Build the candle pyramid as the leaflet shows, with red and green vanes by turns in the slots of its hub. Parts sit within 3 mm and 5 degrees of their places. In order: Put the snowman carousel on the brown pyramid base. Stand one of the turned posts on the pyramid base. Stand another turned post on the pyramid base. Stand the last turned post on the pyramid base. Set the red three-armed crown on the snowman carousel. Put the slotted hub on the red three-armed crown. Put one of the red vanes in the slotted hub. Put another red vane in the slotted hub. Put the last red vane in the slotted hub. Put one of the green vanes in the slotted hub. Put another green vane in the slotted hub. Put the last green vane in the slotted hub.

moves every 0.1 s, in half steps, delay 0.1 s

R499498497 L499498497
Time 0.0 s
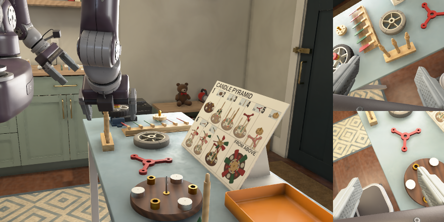C514 R469553430497573569600499506094e466442387 L410546539566573518481539410094e377441501

R510498490497504501500
R528498479494512503460
R553504461488524505460
R579512443484536507460
R592518432482544508500
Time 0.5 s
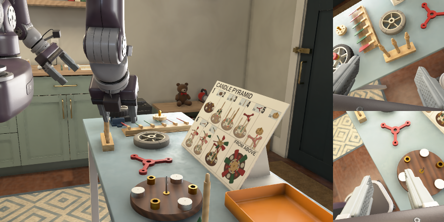C514 R477553424503577564600502493042e467441384 L410546539566573518481539410094e377441501

R600522427480548507500
R601524425483550506500
R601524428484554505500
R600526427486554501500
R597530428489554499500
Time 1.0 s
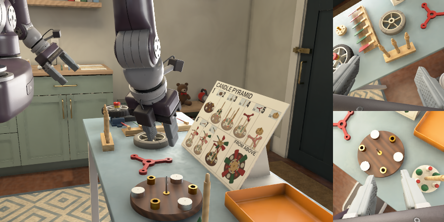C514 R504560404522586546586505449042e473443376 L410546539566573518481539410094e377441501

R586530435492550498500
R570528447493540496500
R548526463496528495500
R529522477497518496500
R514514487
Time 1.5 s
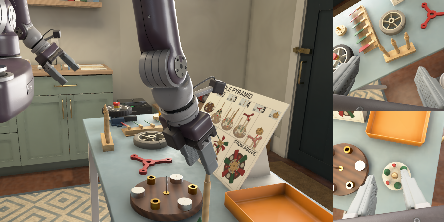C514 R523568391537587532563501422042e480451372 L411546539566573518481539410094e377441501

R503506495498504499500
hold
hold
hold
hold
hold
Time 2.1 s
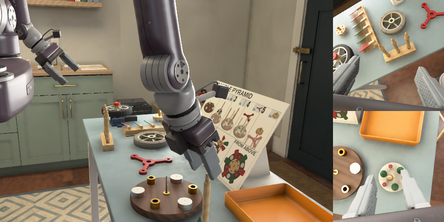C514 R524569390539587530560500420042e480453372 L410546539566573518481539410094e377441501

R499498497
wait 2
R498500499
R498512499
R500526500
R500534500
R501534498
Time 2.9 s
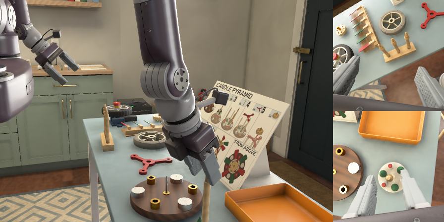C514 R524573390539587530560500420042e482456372 L410546539566573518481539410094e377441501

R498530499
R498524499501500498500
R498518499
R499512497
hold
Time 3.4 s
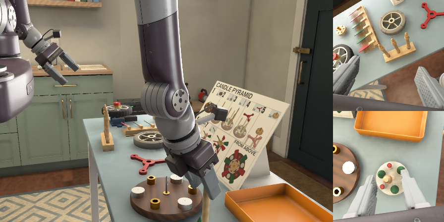C514 R524580390539587530561500420042e484463372 L410546539566573518481539410094e377441501

hold
hold
R498498499500500500460
R498500499500500500460
R500500500500500500473
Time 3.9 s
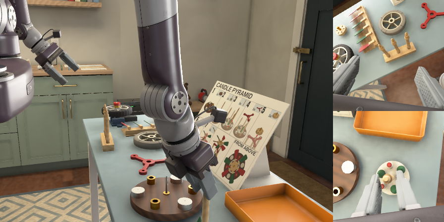C514 R524581390539587530561500420013e485464372 L410546539566573518481539410094e377441501

hold
hold
hold
R498480499
R498458504
R491434520500494500500
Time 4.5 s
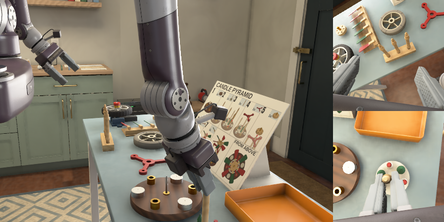C514 R524578390539587530561500420012e484462372 L411546539566573518481539410094e377441501

R483418539500488500500
R470420563499480502500
R461434583499476502500
R456452597500472500500
R455464603502468501500
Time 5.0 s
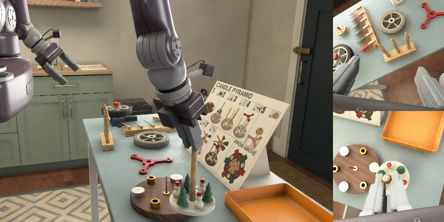C514 R517560406534588534572499430012e475445380 L410546539566573518481539410094e377441501

R454478605502468501500
R453490602503470499500
R458500589504474500500
R468506571504478500500e499510543
R479512546503484499500e506516531
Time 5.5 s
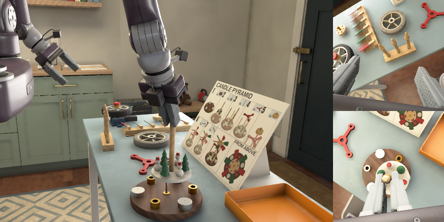C514 R506556432523588542587500451012e468442394 L410546539566573518481539410094e377441501

R488516525503492499500e506516519
Re504514509
R497500501
hold
hold
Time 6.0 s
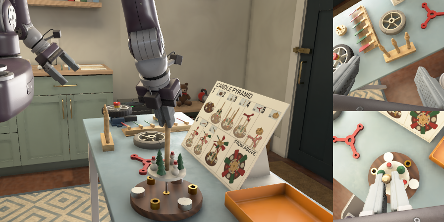C514 R503559438521587544590500456012e469445399 L411546539566573518481539410094e377441501

R499504497
R499510497
R498512499
R498510499
R499510497
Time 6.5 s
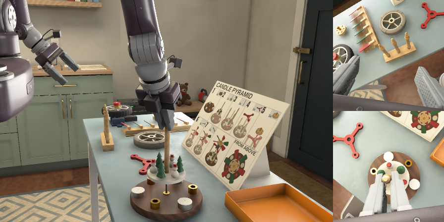C514 R503562438521587544590500456012e470446400 L410546539566573518481539410094e377441501

R497514496
R497520496
R499524497
R499528497
R499528497
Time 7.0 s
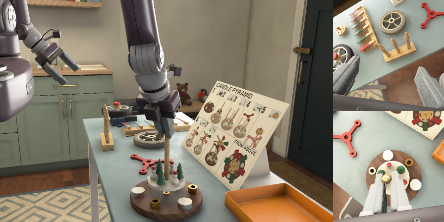C514 R504567438522587544590500456012e472451401 L410546539566573518481539410094e377441501

R497526496
R497524496
R497520496
R496512498
hold
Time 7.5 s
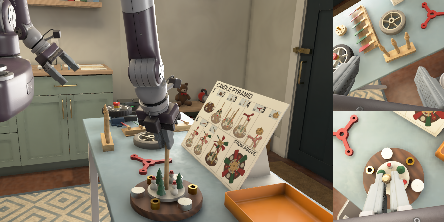C514 R503574438522587544590500456012e474457402 L410546539566573518481539410094e377441501

R499500497
hold
hold
R496500498500498500523
hold
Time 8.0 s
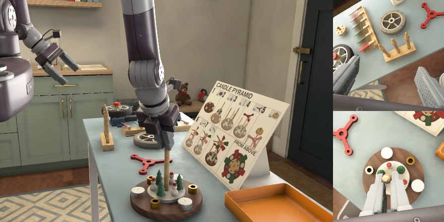C514 R504575438522587544590500456012e475458402 L410546539566573518481539410094e377441501

R499498497500500500500
hold
R499498497
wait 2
R499478497 L516504493492492502500
R499456497 L536514488484480505460
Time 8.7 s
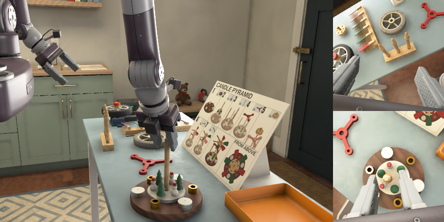C514 R503575438521587544590500456035e475458402 L410546539566573518481539410094e377441501

R500440496 L565532481475466509460
R501436485497502501540 L585552474465454513460
R503446445488506500540 L595566472465444515480
R505458404478510499540 L593570471466440516500
R504466381472514501500 L580568471474444513500
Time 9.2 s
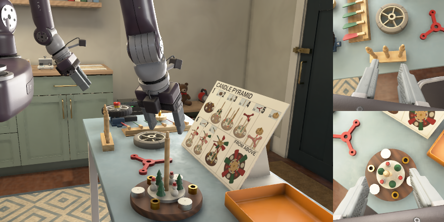C514 R504560433523589541589498455075e469445397 L429557535552583518512514402034e393444502

R502472371470514500500 L562562475481452510500
R502474368469514499500 L539546483489468508500
R500476368467514498500 L520530493495484504500
R500476368467512498500 L506516497498492499500
R502476368467512498500
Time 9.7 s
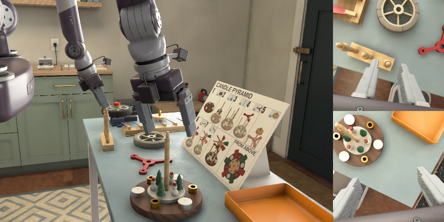C514 R505553399527595513583484446094e463434384 L445572531537591520546501411034e411454501

R502476368468510496500
R503476369466510495500
R503476369466510495500
R502476371467510493500
R502476380469508494500
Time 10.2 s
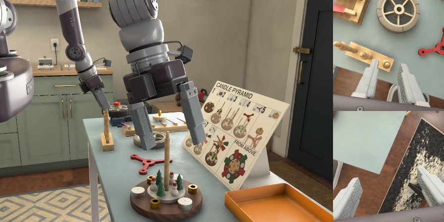C514 R506547364531594484577465446094e456431373 L445573530538590520547500412034e411455501

R503478395473506494500
R502484421480506496500
R500488450486504497500
R500492475
hold
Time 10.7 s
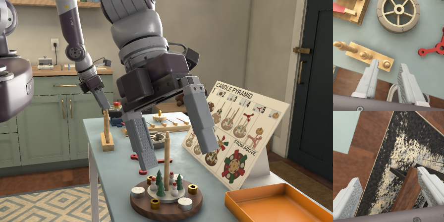C514 R507542340534587464572452450094e452433367 L445573530538590521547500412034e411455501

hold
hold
hold
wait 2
L498496499
hold
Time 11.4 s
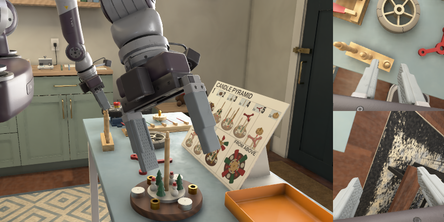C514 R507542339534586463572451451094e452433367 L445573530538590521547500412034e411455501

hold
hold
L497518501
L499534502
L499540502
L499534502502502501500
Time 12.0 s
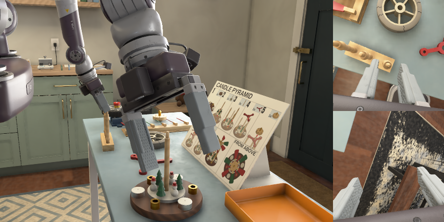C514 R507542339534586463572451451094e452433367 L445576531538590520547500412034e411459502

L498526499
L497518496500500500500
hold
L498500499
hold
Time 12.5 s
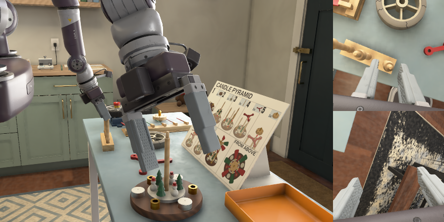C514 R507542339534586463572451451094e452433367 L445583531538590520546500411034e412465503

L498498499500500500466
hold
hold
hold
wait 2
L498480499
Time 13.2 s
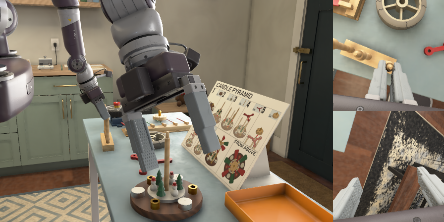C514 R507542339534586463572451451094e452433367 L445583531538590520546501411012e412465503

L500460500
Re485508503 L502448496e500476496
L505444487501504498500
L520440456500512500500
L536436426500520500500
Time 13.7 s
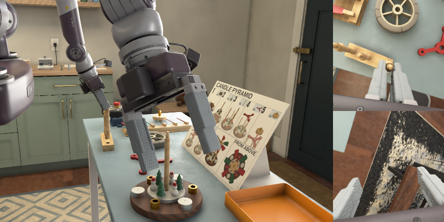C514 R507542339534586462572451451094e450434367 L446571529539590521545501411012e411456500

L546442404498528499500
L550446393498532499500
L550454388498534499500
L550458388497536496500
L550462388497538496500
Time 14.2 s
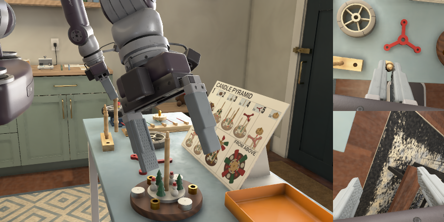C514 R507542339534586463572451451094e450434367 L459557502542590511520502402012e413442482

L551464387499538497500
L552468385499538497500
L551472382498538495500
L551478382497538494500
L553484383497538494500
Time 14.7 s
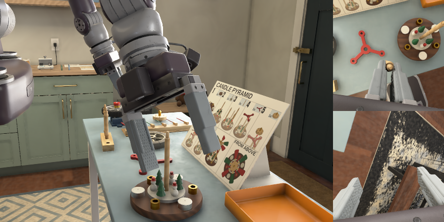C514 R507542339534586463572451451094e450434367 L473548471546589496486503401012e415436468

L553492383498534495500
L551498382497532496500
L551508382497530496500
L549524386498526499500
L546544395497522501500
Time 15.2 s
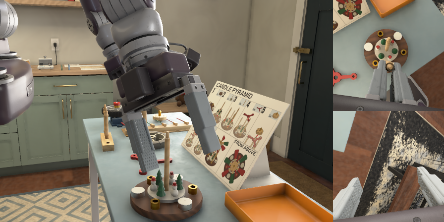C514 R507542339534586463572451451094e450434367 L488548440545587483458503409012e425438456

L539562409498520504500
L527572435500514504500
L516574459500508504500
R495498502 L506558481500504504500
L499540493
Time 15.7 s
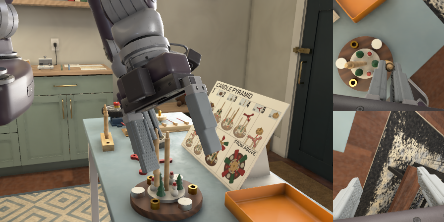C514 R507542339534586463572451451094e450434367 L496566421538590477447501415012e441452444

L496528498501500503500
L498520499
L497512501
hold
hold
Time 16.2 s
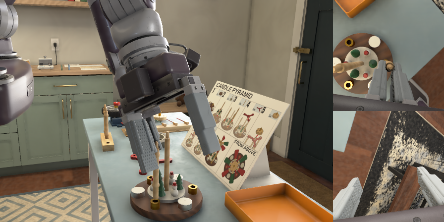C514 R507542339534586463572451451094e450434367 L496572421537590478447501415012e444459442

hold
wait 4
L496498503
hold
hold
hold
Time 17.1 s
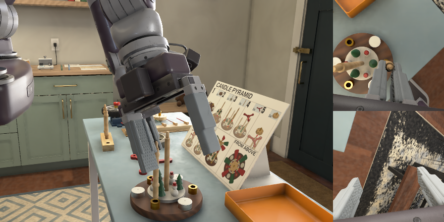C514 R507542339534586463572451451094e450434367 L496572421537590478447501415012e444459442

L496502500
L496506498
L496506500
L497506501
L497504501
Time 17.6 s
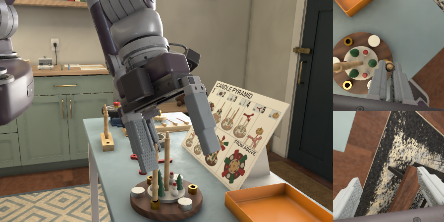C514 R507542339534586463572451451094e450434367 L496574420537590478447501415012e444460442

L497506501
L497512501
L497518501
L497516501
L497512501e510510499
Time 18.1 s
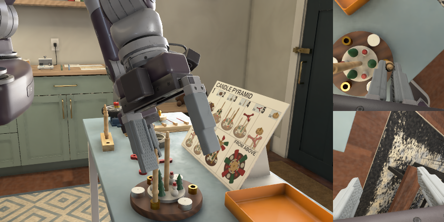C514 R507542339534586463572451451094e450434367 L496577420536590478447500415012e444463442

L497506501
hold
hold
hold
L497498501500500500518
